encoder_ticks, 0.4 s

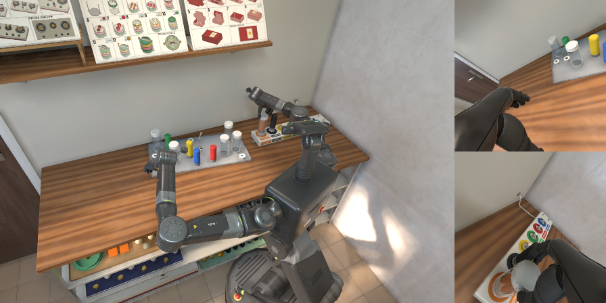R joints 98 37 -100 43 62 -100 105, 587 -504 1016, 1 0 -100, -23 -97 0, 51, tips 13 12 125, 23 78 125, 6 78 125, -10 42 56, -22 42 51. L joints 118 66 -101 103 81 -70 38, 511 340 1108, 0 0 -100, -100 0 0, 96, tips 15 12 123, 21 -106 124, 4 -106 125, -13 -107 122, -28 -104 102. Torso joints 305. Base. Camera -293 749 2064, 51 -53 -68, -70 -72 4
3163,2473,914,2534,2754,908,3244,51,13,12,125,23,78,125,6,78,125,-10,42,56,-22,42,51,3391,2803,894,3217,2965,1247,2486,96,15,12,123,21,-106,124,4,-106,125,-13,-107,122,-28,-104,102,305,0,0,2048

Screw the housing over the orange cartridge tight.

3151,2417,922,2425,2758,879,3271,36,18,29,123,23,70,125,6,70,124,-10,43,56,-21,41,51,3391,2804,895,3218,2965,1247,2485,96,15,12,123,21,-106,124,4,-106,125,-13,-107,122,-28,-104,102,305,0,0,2048
